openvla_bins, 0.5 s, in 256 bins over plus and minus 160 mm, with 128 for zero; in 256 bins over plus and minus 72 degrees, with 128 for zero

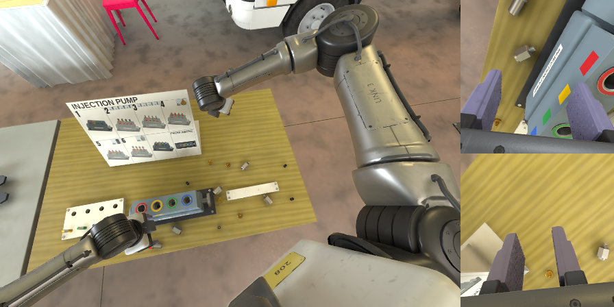R -26 -177 633, 20 -8 98, 91 39 -16, 33. L -269 255 549, 0 38 93, -41 -85 34, 71. Base. Camera 786, 0 -38 -93

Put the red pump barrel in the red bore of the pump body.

128 128 128 128 128 128 88 86 187 171 128 139 153 192 128 128 128
